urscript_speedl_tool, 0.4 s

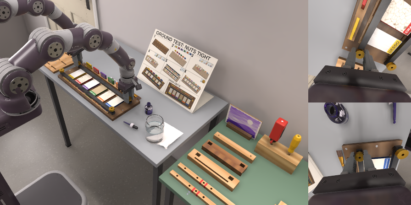R -110 955 1068, 1 100 0, -63 0 -77, 25. L -431 954 1380, 0 100 0, -50 0 -86, 25. Base. Camera 1828, 1 68 74, 100 -2 0

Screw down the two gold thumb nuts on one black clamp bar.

speedl(in_tool([0.000, 0.000, 0.001, 0.00, 0.00, 2.06]), a=5) # right
rq_move(255) # right
speedl(in_tool([0.000, -0.001, 0.001, 0.01, 0.00, 2.04]), a=5) # left
rq_move(255) # left
set_base([0.000, 0.000, 0.000])
